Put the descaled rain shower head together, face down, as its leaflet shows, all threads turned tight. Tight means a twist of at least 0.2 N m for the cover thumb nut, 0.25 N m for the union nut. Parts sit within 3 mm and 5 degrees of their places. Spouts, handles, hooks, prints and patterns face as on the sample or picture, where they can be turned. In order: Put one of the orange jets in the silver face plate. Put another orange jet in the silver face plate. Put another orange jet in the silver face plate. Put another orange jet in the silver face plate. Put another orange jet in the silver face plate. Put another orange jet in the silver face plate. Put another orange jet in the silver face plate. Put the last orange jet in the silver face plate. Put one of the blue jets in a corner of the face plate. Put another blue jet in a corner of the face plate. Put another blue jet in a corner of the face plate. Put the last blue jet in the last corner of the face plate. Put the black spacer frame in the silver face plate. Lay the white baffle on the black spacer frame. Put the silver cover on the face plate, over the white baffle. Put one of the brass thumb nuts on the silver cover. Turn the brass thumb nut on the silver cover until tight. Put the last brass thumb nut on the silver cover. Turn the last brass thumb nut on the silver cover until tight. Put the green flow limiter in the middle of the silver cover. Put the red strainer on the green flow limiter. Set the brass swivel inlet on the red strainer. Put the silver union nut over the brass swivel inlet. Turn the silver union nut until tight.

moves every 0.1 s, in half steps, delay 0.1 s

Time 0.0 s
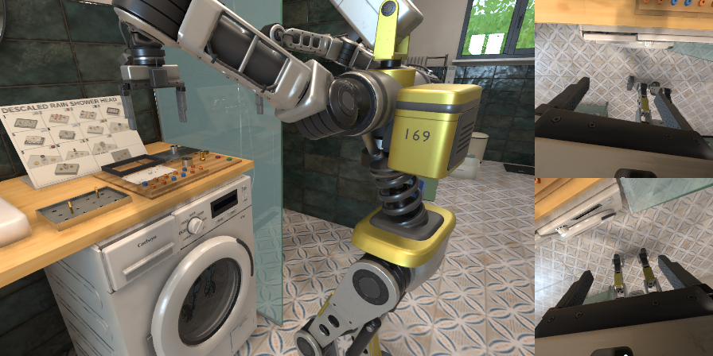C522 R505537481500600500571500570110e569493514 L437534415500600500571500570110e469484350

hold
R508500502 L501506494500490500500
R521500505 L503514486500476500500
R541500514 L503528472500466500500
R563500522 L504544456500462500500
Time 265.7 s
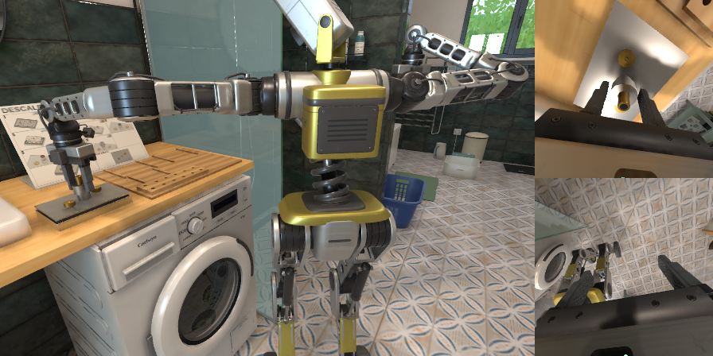C522 R622538506500600500600500507110e672517466 L370581430500600500598500481050e434517397

L500500500500390500500
L500500500500390500500
L500500500500390500500
L500500500500390500500
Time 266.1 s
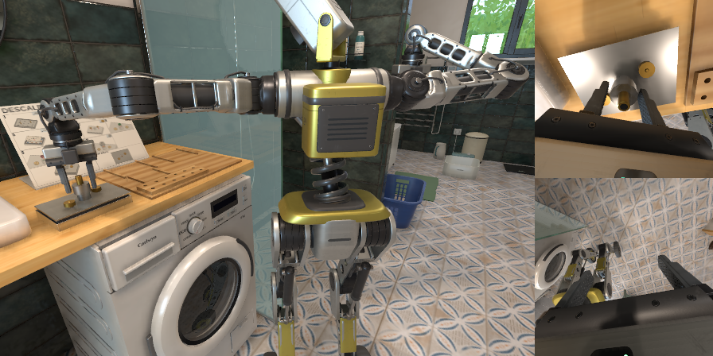C522 R622538505500600500600500507110e672517466 L370581430500600500582500558050e434517397

L500500500500390500500e498500501
L500500500500390500500
L500500500500390500500
L500500500500392500500
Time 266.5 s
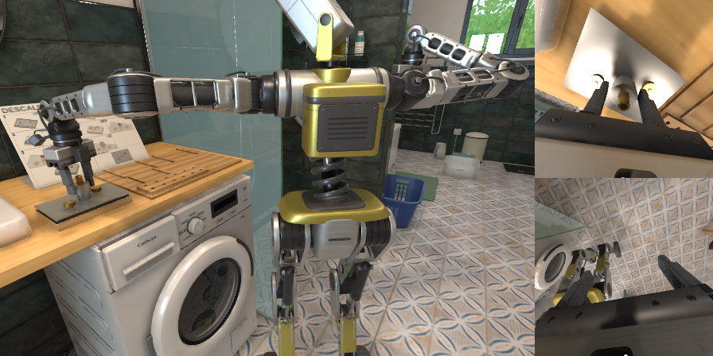C522 R622538506500600500600500507110e672516466 L370581429500600500515500599050e434516397

L501500502500392500500
L500500500500390500500
L500500500500390500500
L500500500500390500500e502498499
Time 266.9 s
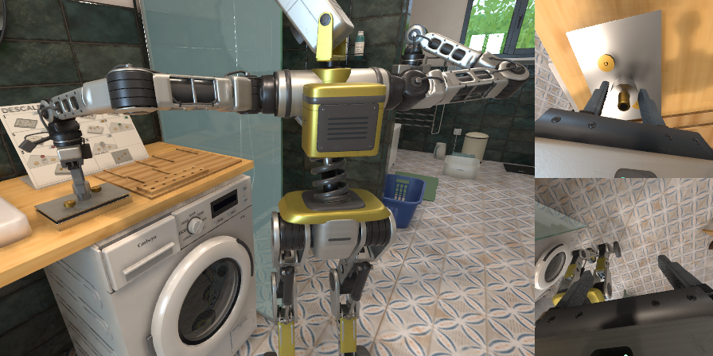C522 R622538506500600500600500507110e672516466 L370581430500600500432500573050e433513398

L500500500500390500500
L500500500500390500500
L500500500500390500500
L500500500500390500500
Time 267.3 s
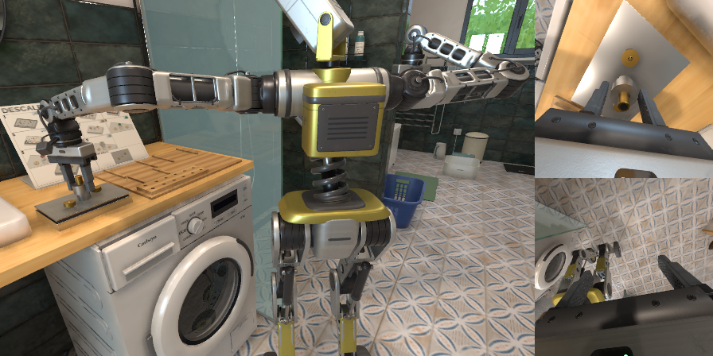C522 R622538506500600500600500507110e672516466 L370581430500600500401500511050e433513398

L500500500500390500500
L500500500500390500500
L500500500500414500500
L500500500500458500500
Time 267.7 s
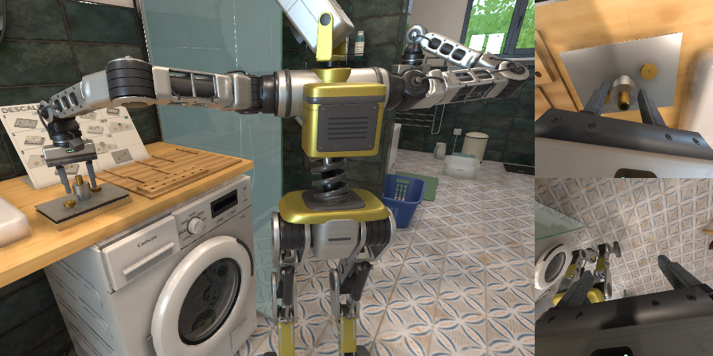C522 R622538506500600500600500507110e672516466 L370581430500600500422501437050e433510399

hold
hold
L500500500500502500460
L500500500500510500460
L500500500500546500460e504514494
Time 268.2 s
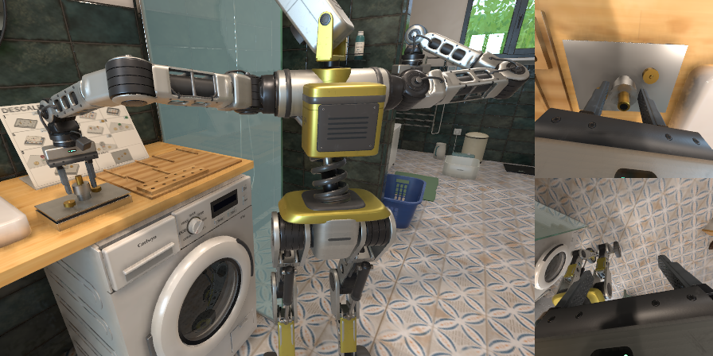C522 R622538506500600500600500507110e672516466 L370581430500600500429500430050e433509399

L500500500500586500490
L500500500500606500490
L500500500500610500490
L500500500501612502500
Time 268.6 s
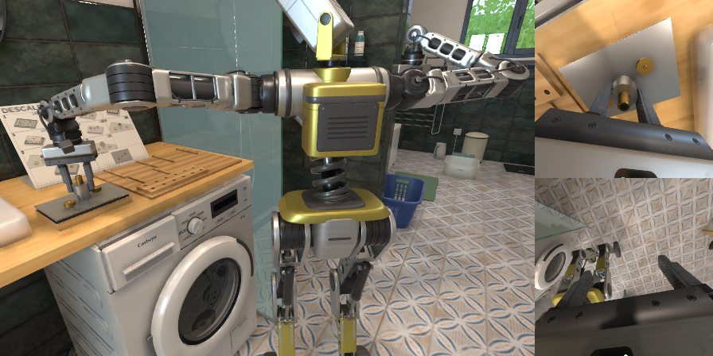C522 R622538506500600500600500507110e672516466 L370581430500600500403500475040e433512398

L500500500501612502500
L500500500501612502500
L500500500501612502500
L500500500500612500500
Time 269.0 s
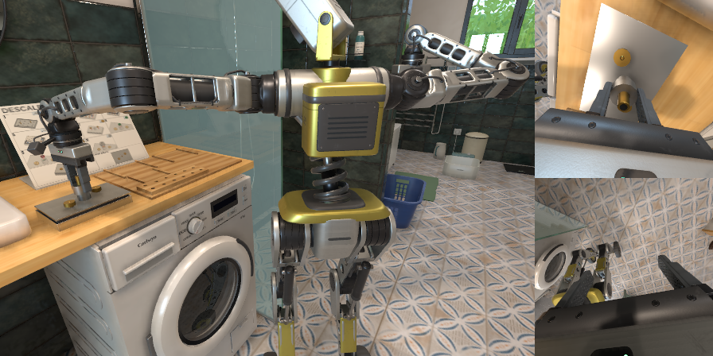C522 R622538506500600500600500507110e672516466 L370581430500600500421500562040e433514398

L500500500500612500500
L500500500500612500500
L500500500500612500500
L500500500502612499500
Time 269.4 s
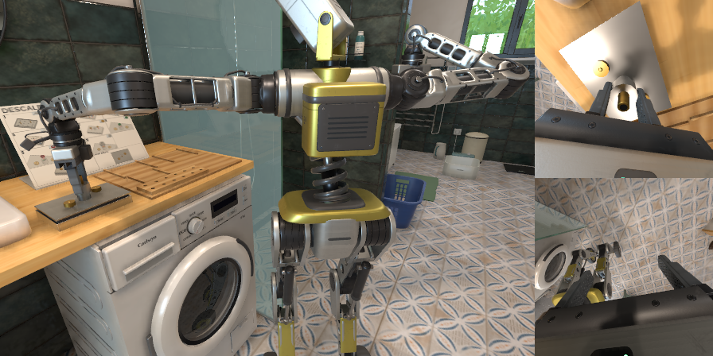C522 R622538506500600500600500507110e672516466 L370581430500600500481500598040e433515398

L500500500502612499500e505514496
L500500500500612500500
L500500500500612500500
L500500500500612500500
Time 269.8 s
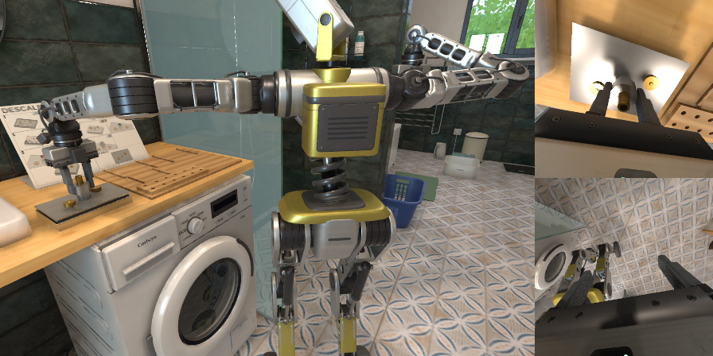C522 R622538506500600500600500507110e672516466 L370581430500600500559500581040e434517397

L500500500500612500500
L500500500500614500500
L500500500500614500500
L500500500500612500500
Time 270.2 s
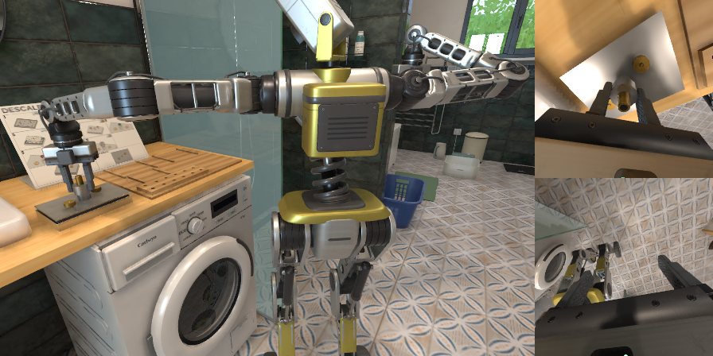C522 R622538506500600500600500507110e672516466 L370581430500600500600500501040e434517397

L500500500500612500500
L500500500500612500500
L500500500500612500500
L500500500500612500500e498508501
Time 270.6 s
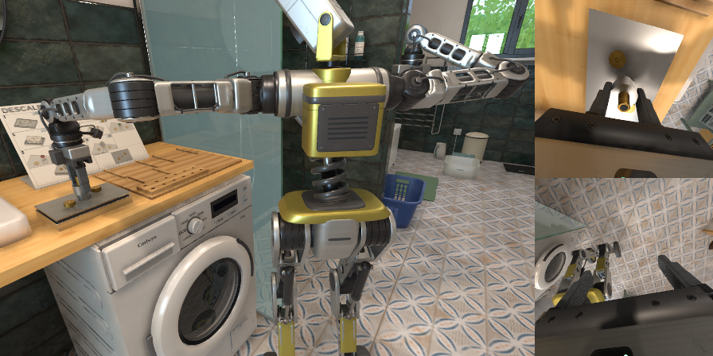C522 R622538506500600500600500507110e672516466 L370581430500600500576500435040e434518397

L500500500500612500500
L500500500500612500500
L500500500500604500500
L500500500500566500500
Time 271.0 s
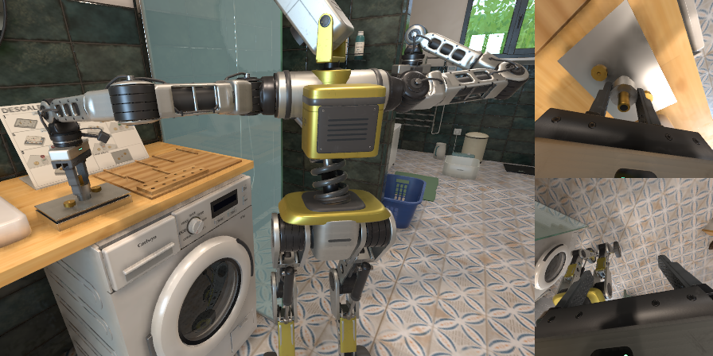C522 R622538506500600500600500507110e672517466 L370581430500600500495500400040e434519397

L500500500500526500500
hold
hold
L500500500500498500510
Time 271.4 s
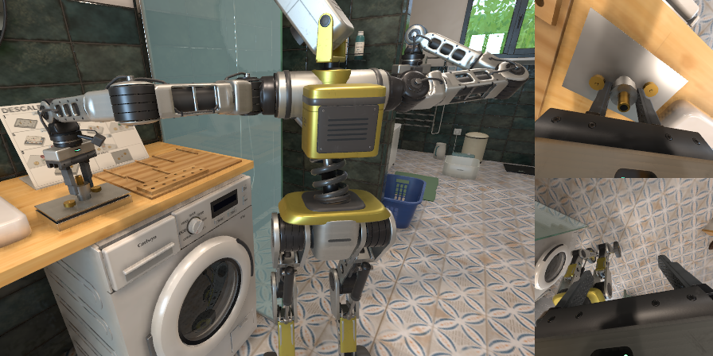C522 R622538506500600500600500507110e672517466 L370581430500600500475500403040e434519397

L500500500500490500500
L500500500500456500500
L500500500500418500500
L500500500500400500500e498500501
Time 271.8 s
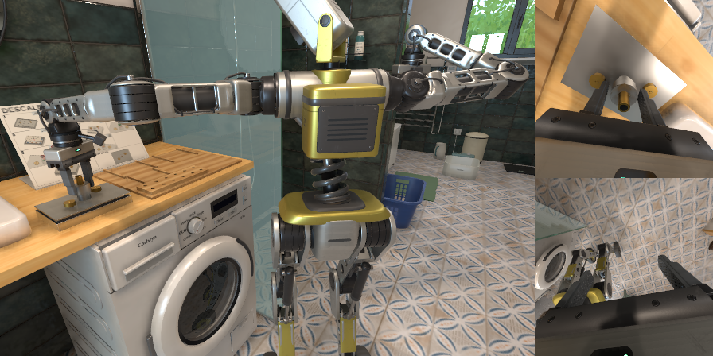C522 R622538506500600500600500507110e672517466 L370581430500600500496500400050e434519397

L500500500500394500500
L500500500500392500500
L502500499499394498500
L500500500499394498500
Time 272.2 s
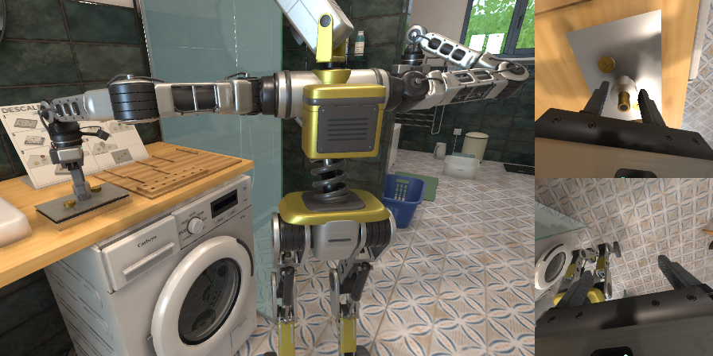C522 R622538506500600500600500507110e672517466 L370581430500600500560500420050e434518397

L500500500500392500500e498500501
L500500500500392500500
L500500500500394500500
L500500500500394500500
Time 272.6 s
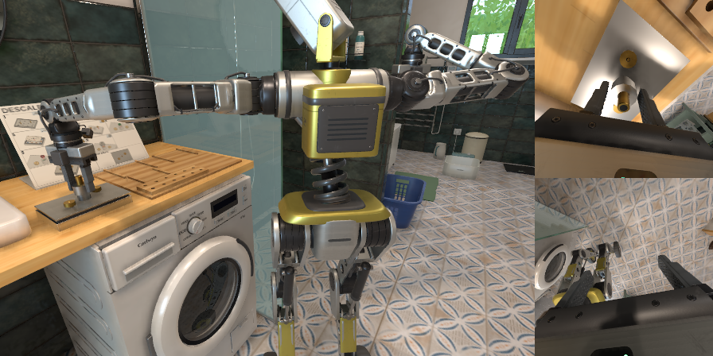C522 R622538506500600500600500507110e672517466 L370581430500600500599500486050e434518397

L500500500500394500500
L500500500500392500500e498498501
L500500500500392500500
L500500500500394500500
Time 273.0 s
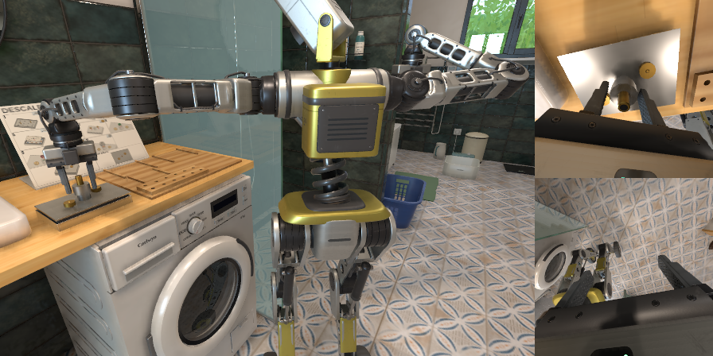C522 R622538506500600500600500507110e672516466 L370581430500600500574500567050e434516397

L500500500500394500500
L500500500500392500500
L500500500500392500500e498502501
L500500500500394500500
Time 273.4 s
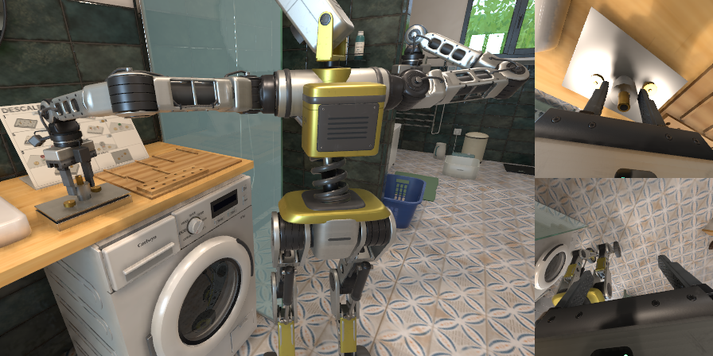C522 R622538506500600500600500507110e672516466 L370581429500600500514500599050e434515397

L500500500500394500500
L500500500500394500500
L501500502500400500500
L500500500500436500500
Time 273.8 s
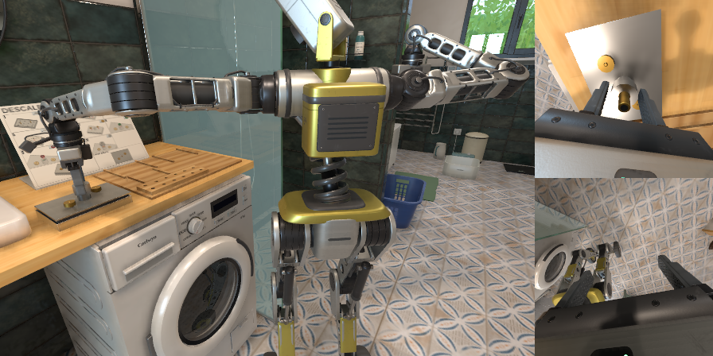C522 R622538506500600500600500507110e672516466 L370581430500600500441500580050e433515398

L500500500500476500500
hold
hold
L500500500500500500460
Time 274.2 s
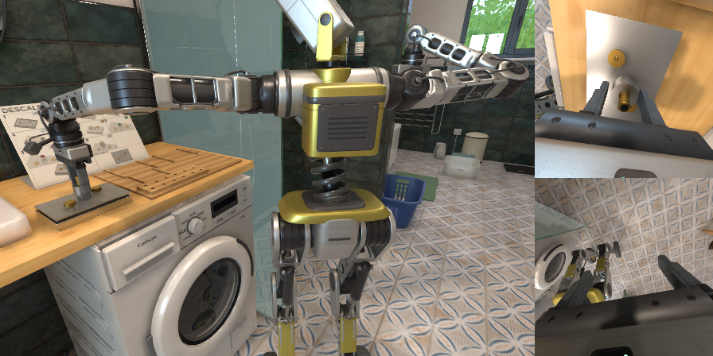C522 R622538506500600500600500507110e672516466 L370581430500600500420500560050e433514398

L500500500500500500460
L500500500500500500460
L500500500500500500490
L500500500500500500490
L500500500500500500490
L500500500500508500500
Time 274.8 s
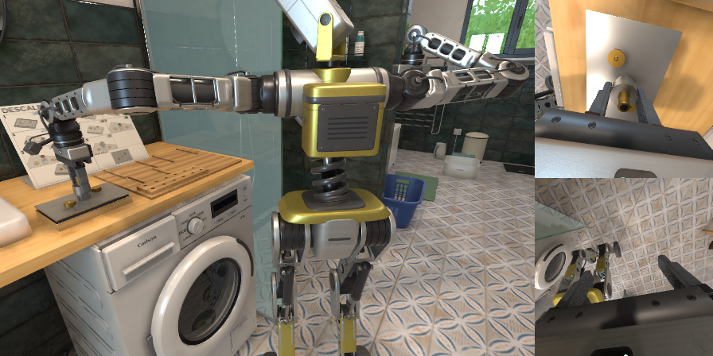C522 R622538506500600500600500507110e672516466 L370581430500600500420500560041e433514398

L500500500500546500500
L500500500500588500500
L500500500500608500500
L500500500500612500500
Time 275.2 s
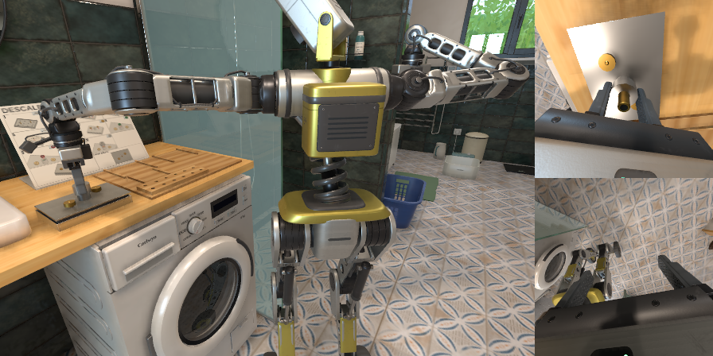C522 R622538506500600500600500507110e672516466 L370581430500600500452500588041e433514398

L500500500500612500500
L500500500500612500500
L500500500500612500500
L500500500500612500500
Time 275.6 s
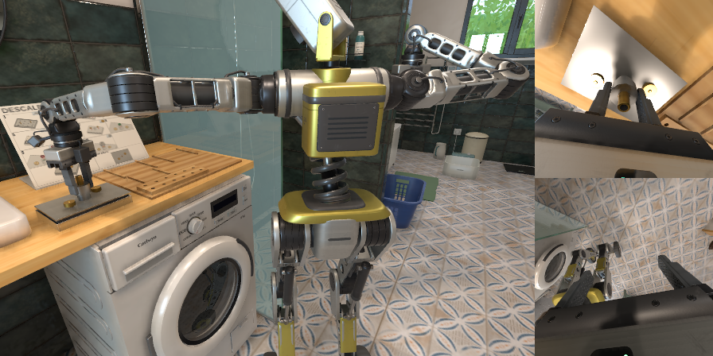C522 R622538506500600500600500507110e672516466 L370581430500600500541500591041e434516397

L500500500500612500500e501514497
L500500500500614500500
L500500500500614500500
L500500500500614500500
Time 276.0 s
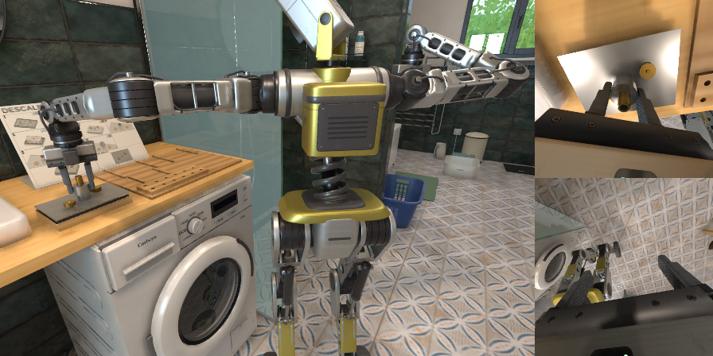C522 R622538506500600500600500507110e672516466 L370581430500600500591500542041e434518397

L500500500500614500500
L500500500500614500500
L501500502500614500500
L501500502500610500500
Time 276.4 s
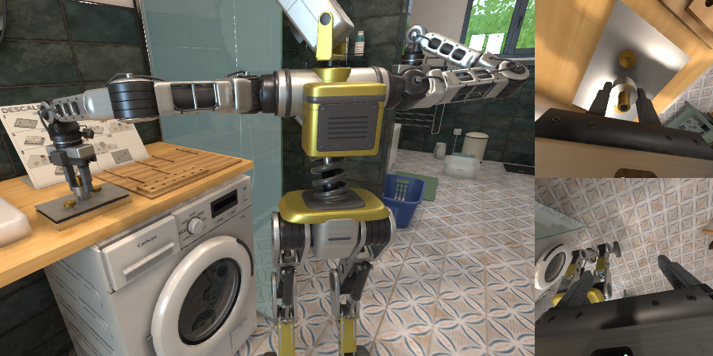C522 R622538506500600500600500507110e672516466 L370581430500600500589500454041e434518397

L501500502500590500500
L500500500500568500500
L500500500500556500500
L500500500500550500500
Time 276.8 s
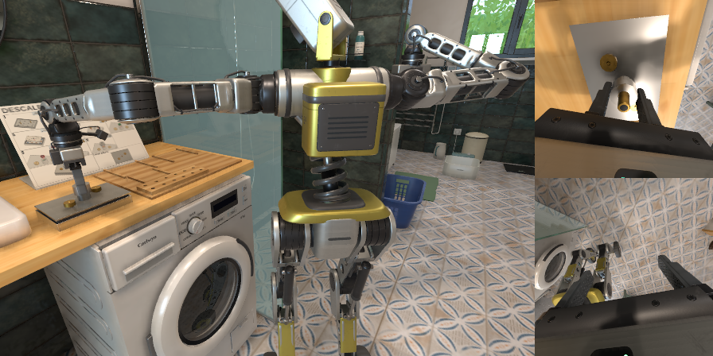C522 R622538506500600500600500507110e672516466 L370581430500600500557500418041e434518397

L500500500500534500500
hold
hold
L500500500500504500540
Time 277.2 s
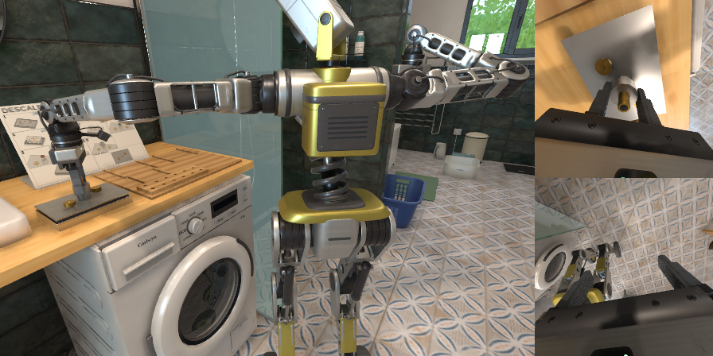C522 R622538506500600500600500507110e672516466 L370581430500600500542500409041e434518397

L500500500500504500540
L500500500500502500540
L500500500500502500529
hold
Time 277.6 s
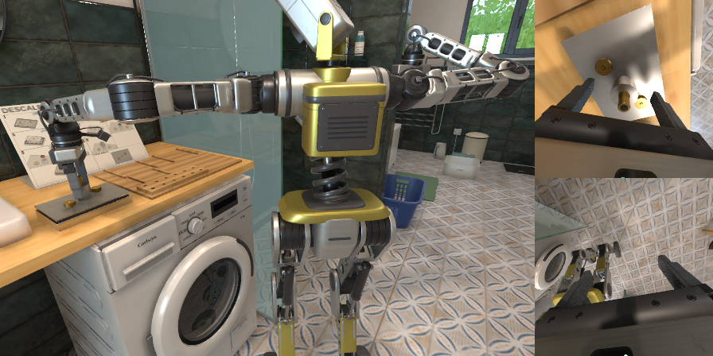C522 R622538506500600500600500507110e672516466 L370581430500600500541500409109e434518397

hold
L500498500
L502486499
L502468499500498500500
L500442500500492500500
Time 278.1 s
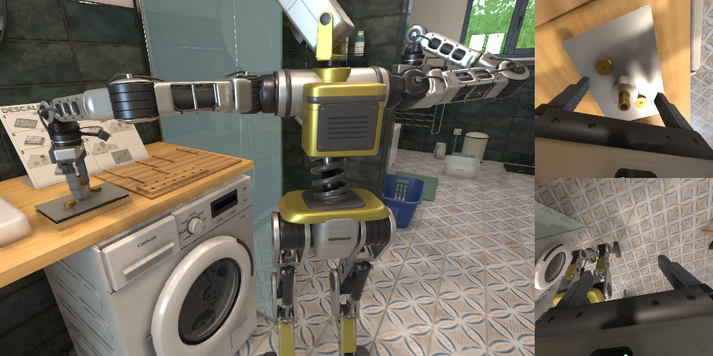C522 R622538506500600500600500507110e672516466 L370579430500600500540500408110e434517397

L498422496500484500500e503476501
L495412480500474500500e503474501
L489416459500466500500e504472500
L479440430500464500500e502480499
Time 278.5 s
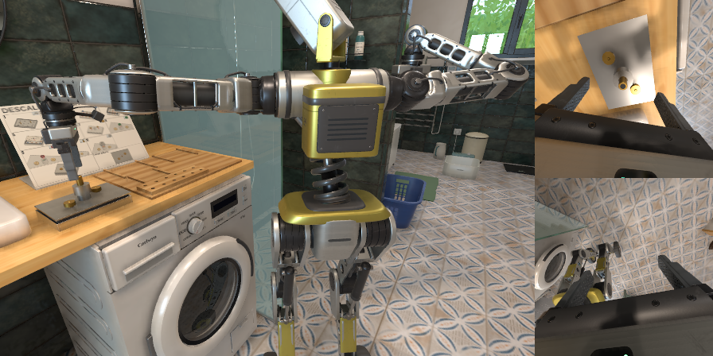C522 R622538506500600500600500507110e672517466 L369565428500600500550500413110e435513397

L473468409500464500500e500490500
L473484404500464500500e497492504
L475488412500464500500
L482490435498466501500
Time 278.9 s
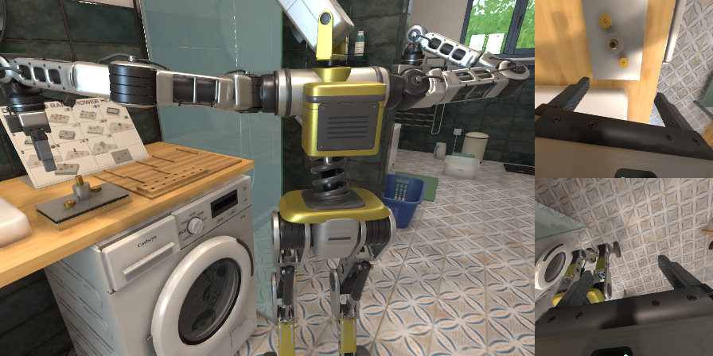C522 R622538505500600500600500507110e672516466 L364556408500600500574500432110e434510398

L487494460498468501500
L493498481498480501500
hold
L500500500
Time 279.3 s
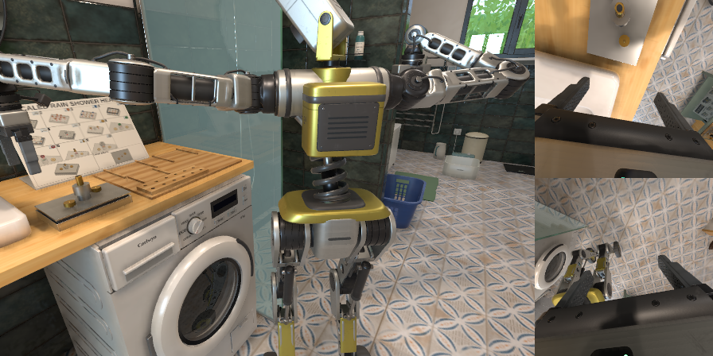C522 R622538506500600500600500507110e672516466 L362555401500600500585500447110e433509399

L500500500500500500500
hold
hold
hold
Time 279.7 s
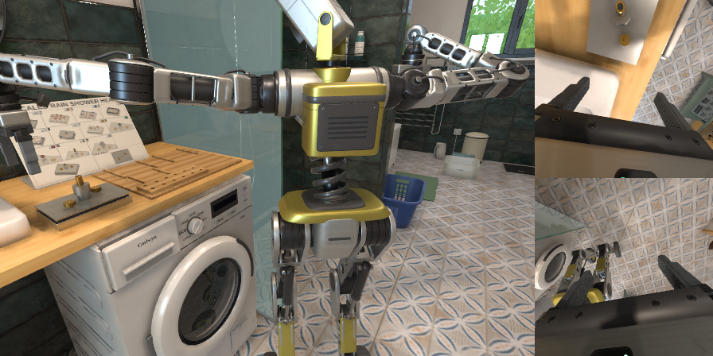C522 R622538506500600500600500507110e672516466 L362555401500600500585500447110e433509399

hold
hold
hold
hold
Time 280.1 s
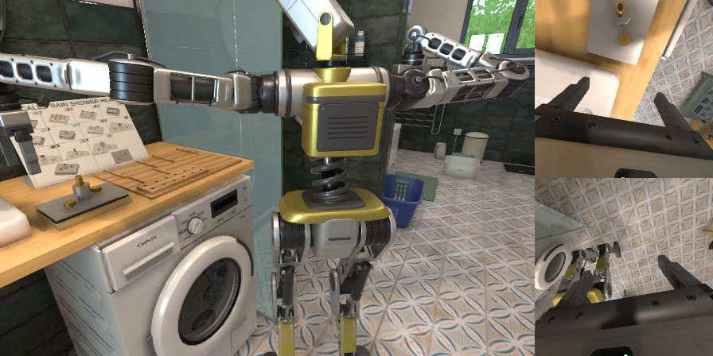C522 R622538506500600500600500507110e672516466 L361555401500600500585500447110e433509399

hold
hold
hold
hold
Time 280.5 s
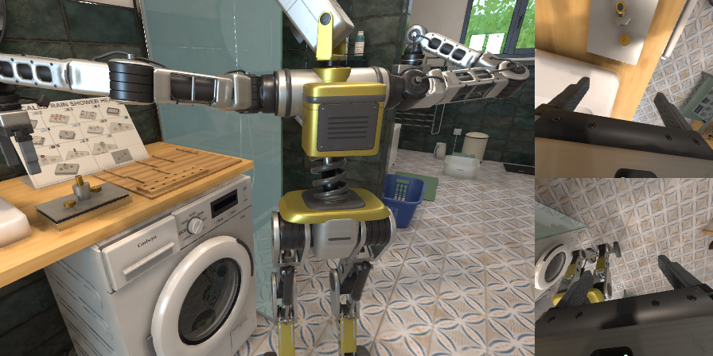C522 R622538506500600500600500507110e672516466 L361555401500600500585500447110e433509399

done
